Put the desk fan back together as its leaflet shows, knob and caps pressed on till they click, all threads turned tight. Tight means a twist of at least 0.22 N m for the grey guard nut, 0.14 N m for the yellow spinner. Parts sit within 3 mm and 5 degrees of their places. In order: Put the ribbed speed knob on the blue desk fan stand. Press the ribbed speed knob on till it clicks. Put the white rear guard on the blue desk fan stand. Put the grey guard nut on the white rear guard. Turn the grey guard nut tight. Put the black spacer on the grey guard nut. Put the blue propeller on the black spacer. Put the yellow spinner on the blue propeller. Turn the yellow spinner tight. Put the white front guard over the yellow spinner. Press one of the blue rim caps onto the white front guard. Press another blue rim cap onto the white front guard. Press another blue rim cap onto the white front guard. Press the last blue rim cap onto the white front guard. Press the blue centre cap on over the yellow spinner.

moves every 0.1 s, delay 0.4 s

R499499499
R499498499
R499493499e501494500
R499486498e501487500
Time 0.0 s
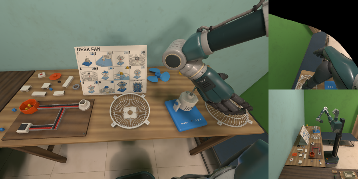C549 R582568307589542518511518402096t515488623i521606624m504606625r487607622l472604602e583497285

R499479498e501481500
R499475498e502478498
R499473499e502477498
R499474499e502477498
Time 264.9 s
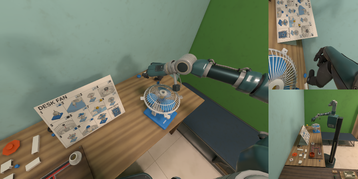C549 R523610365494587549404482520017t517524606i517569607m506543574r490540566l479539560e613561288

R455508486495517517500
R459507490496515513500
R467506494498511508500
R475505495499507504500
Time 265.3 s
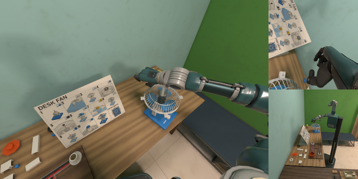C549 R507612356484587547418461543017t517524606i517569607m506543574r490540566l479539560e610572290

R485503497
R494501498500501500500
hold
hold
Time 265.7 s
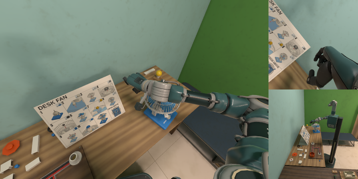C549 R494614354480586547432453556017t517524606i517569607m506543574r490540566l479539560e601585296

R499499499
B500500501
B500502507
R499500499 B500504516
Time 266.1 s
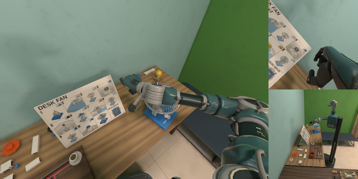C549 R492615353480586547433453557017t517524606i517569607m506543574r490540566l479539560e599587297

B500507528
B499509539
B499512550
B499514558
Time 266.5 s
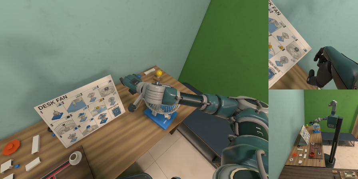C549 R492615353480586547433453557017t517524606i517569607m506543574r490540566l479539560e598587298

B499516566
B498518573
B498519579
B498520582
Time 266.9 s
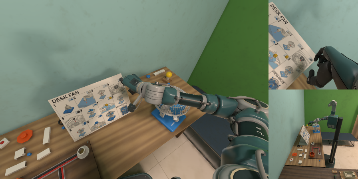C549 R492615353480586547433453557017t517524606i517569607m506543574r490540566l479539560e596587299

B498520584
B498520585
B498520585
B498520582
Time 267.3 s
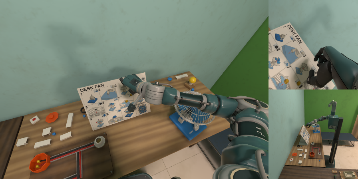C549 R492615353480586547433453557017t517524606i517569607m506543574r490540566l479539560e596587300

B498519578
B498517572
B498516566
B499514558
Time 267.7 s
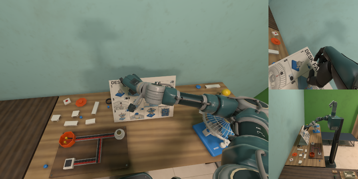C549 R492615353480586547433453557017t517524606i517569607m506543574r490540566l479539560e596587299

B500512549
B500509538
B500506527
B499503516
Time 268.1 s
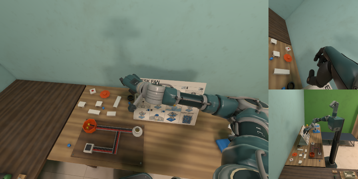C549 R492615353480586547433453557017t517524606i517569607m506543574r490540566l479539560e599586297

hold
hold
hold
hold
